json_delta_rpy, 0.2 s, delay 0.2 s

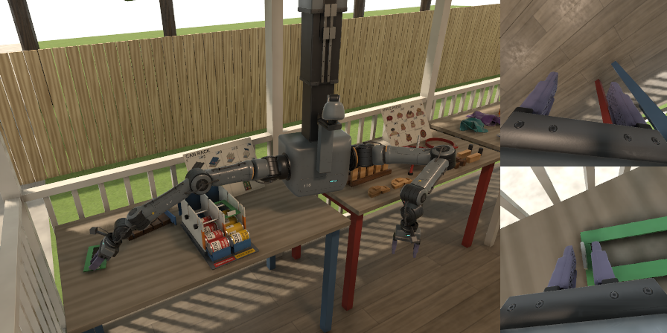R 182 -1051 840, 0 -69 -72, -100 0 0, 26. L 425 250 798, 0 -1 -100, -54 -84 0, 74. Base. Camera 1519 -662 1872, -87 19 -44, 24 97 -4

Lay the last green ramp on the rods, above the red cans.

{}
